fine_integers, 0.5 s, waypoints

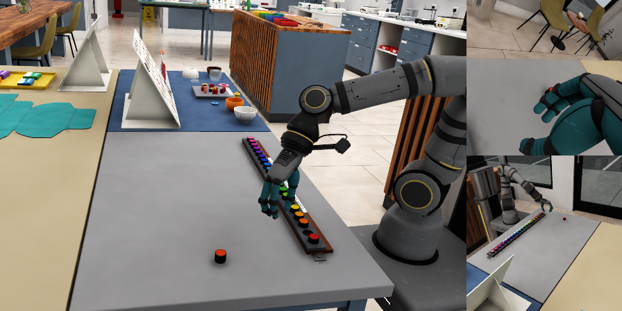R 408 37 875, -3 8 -100, 88 47 1, 30, tips 13 18 104, 20 61 106, 5 60 105. Base. Camera 700 678 1280, -26 -88 -40, -97 25 7
40845,3670,87540,-15820,-26280,-837,3019,1277,1769,10448,2013,6081,10553,498,6015,10539,0,0,0

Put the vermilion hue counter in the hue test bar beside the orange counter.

53309,7887,86117,-18441,-22709,-2405,3060,1262,1782,10448,2010,6034,10555,495,6024,10537,-5,-2,0
